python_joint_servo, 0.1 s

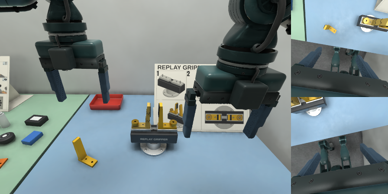R joints 129 42 -93 117 -54 97 -103, 325 -137 1034, 0 0 -100, 0 -100 0, 110. L joints 137 35 -109 98 -51 96 -125, 402 148 1064, 0 0 -100, -6 -100 0, 96. Torso joints 265. Base. Head 1 29. Camera 120 1 1220, 87 1 -49, 1 -100 0
right.servo_j([2.249, 0.734, -1.623, 2.043, -0.937, 1.697, -1.804])
right.gripper.move(0.110)
left.servo_j([2.399, 0.618, -1.897, 1.717, -0.895, 1.669, -2.179])
left.gripper.move(0.096)
torso.move(0.265)
base.move(0.000, 0.000, 0.000)
head.move(0.010, 0.508)

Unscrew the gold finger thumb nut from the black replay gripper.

right.servo_j([2.250, 0.734, -1.622, 2.042, -0.936, 1.698, -1.805])
left.servo_j([2.316, 0.507, -1.889, 1.602, -0.934, 1.639, -2.282])
left.gripper.move(0.069)
